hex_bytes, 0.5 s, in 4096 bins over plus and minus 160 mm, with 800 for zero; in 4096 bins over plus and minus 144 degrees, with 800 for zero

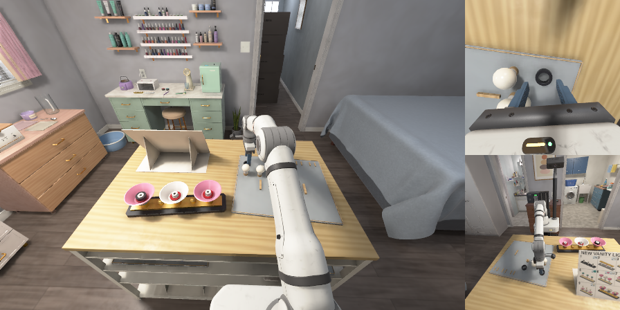R 88 630 748, 0 100 -1, -9 1 100, 56. Base. Camera 1514, 0 63 78, 100 0 0

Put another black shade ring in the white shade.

8048319967F97FF7FF7DE800800800
